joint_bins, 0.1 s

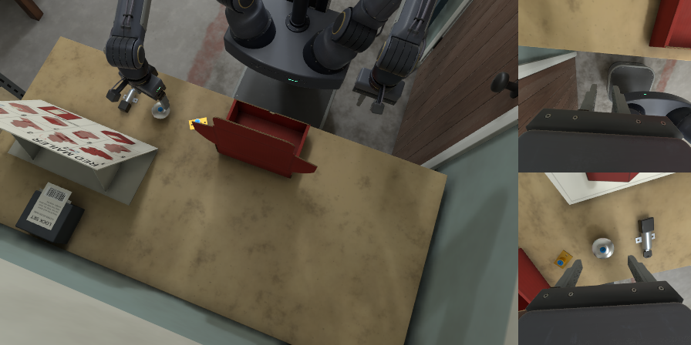R joints 23 26 34 80 -34 83 25, 499 -282 96, 0 0 -100, -18 -98 0, 86. L joints 9 -9 8 105 -19 83 1, 320 301 151, 0 0 -100, 0 -100 0, 28. Torso joints 342. Base. Camera 836 177 1049, -24 -9 -97, -36 93 1

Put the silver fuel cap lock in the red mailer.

129 131 126 133 126 121 129 198 128 128 128 128 128 128 128 64 128 128 128 128
